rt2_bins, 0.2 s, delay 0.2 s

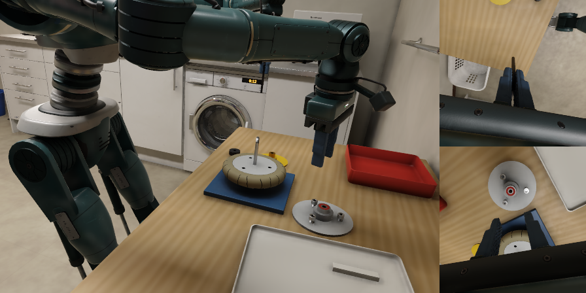R 579 -169 142, 5 11 -99, -47 -87 -12, 36. L 439 237 235, 0 -1 -100, -99 10 0, 5. Base. Camera 463 -737 371, -14 91 -38, 98 17 6

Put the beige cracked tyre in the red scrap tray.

0 114 127 131 158 141 68 171 128 128 128 128 128 128 255 128 128 128
